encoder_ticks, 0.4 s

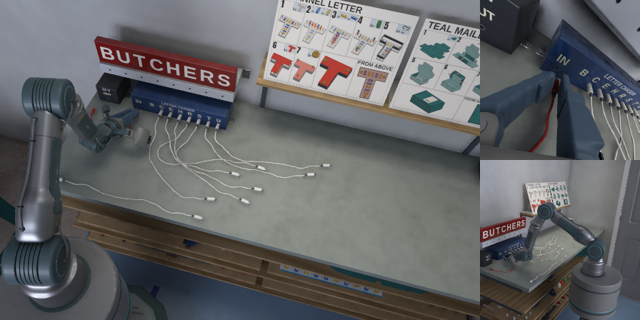R joints -7 54 111 29 -56 153, 741 -15 38, 89 -29 -36, -18 -93 31, 10. Torso joints 167. Base. Camera -260 -477 1255, 57 1 -82, 12 -99 7
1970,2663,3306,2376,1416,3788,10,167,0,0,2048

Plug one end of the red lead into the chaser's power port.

1968,2664,3303,2380,1418,3786,0,167,0,0,2048
